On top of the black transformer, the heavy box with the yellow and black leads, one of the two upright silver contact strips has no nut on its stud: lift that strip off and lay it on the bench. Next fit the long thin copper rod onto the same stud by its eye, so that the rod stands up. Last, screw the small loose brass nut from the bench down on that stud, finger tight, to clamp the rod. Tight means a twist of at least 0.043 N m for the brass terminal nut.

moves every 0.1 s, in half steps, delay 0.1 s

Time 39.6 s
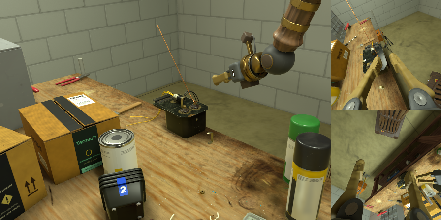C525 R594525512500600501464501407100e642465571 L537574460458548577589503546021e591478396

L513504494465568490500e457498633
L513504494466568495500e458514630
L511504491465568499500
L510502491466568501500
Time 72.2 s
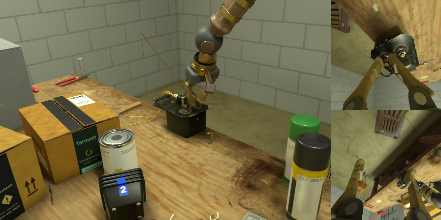C525 R594525511500600501464501407100e642465571 L520593464486593533408501460015e580486420

L503496497499398504500
L502496494499448502493
L502496494499510502500
L502498494500560500500
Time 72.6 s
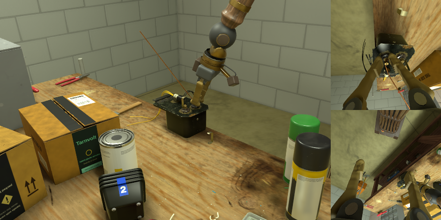C525 R594525512500600501464501407100e642465571 L521593465468593516455500411012e583478440

L500498494500594500500e465562404
L500498494502608501500
L500498494499602502500
L500496494499586502500
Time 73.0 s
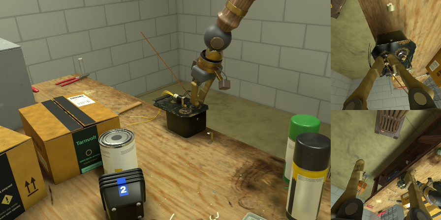C525 R594525511500600501464501407100e642465571 L521593465476594526428501430009e580482426

L500496494499556502500
L502496494499520502506
L505498497499464502500
L508498503499410502500
